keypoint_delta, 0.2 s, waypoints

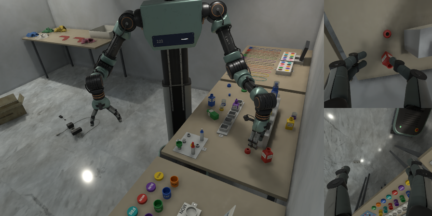R -365 675 942, 0 100 0, 98 0 19, 126, tips 0 -75 146, 12 74 147, -12 74 147. L 393 769 800, 0 100 0, 73 0 68, 51, tips 0 35 146, 12 -34 147, -12 -34 147. Base. Camera 897, -5 55 83, 100 9 0

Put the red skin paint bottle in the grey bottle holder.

R503500498499499500499499500i500500500m500500500 L503502498496499497502499503t500500500i500500500m500500500
